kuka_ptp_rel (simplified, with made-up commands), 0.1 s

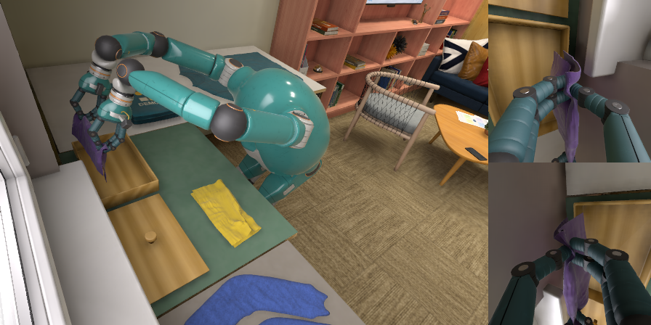R joints 139 53 -77 73 -95 83 44, 712 -105 173, 46 6 -89, -88 -11 -46, 0, tips 0 -6 144, 12 8 146, -12 7 145. L joints 145 47 -86 75 -94 85 66, 687 64 168, 45 7 -89, 88 11 46, 0, tips 0 7 144, 12 -6 146, -12 -6 146. Torso joints 242. Base. Camera 725 820 724, -46 -62 -64, -86 49 14

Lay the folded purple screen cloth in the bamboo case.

R: PTP_REL {A1 -0.74, A2 -0.46, A3 -0.47, A4 0.74, A5 -1.17, A6 -1.00, A7 1.54}
L: PTP_REL {A1 -1.58, A2 1.02, A3 -0.43, A4 2.06, A5 -1.48, A6 -1.82, A7 1.01}
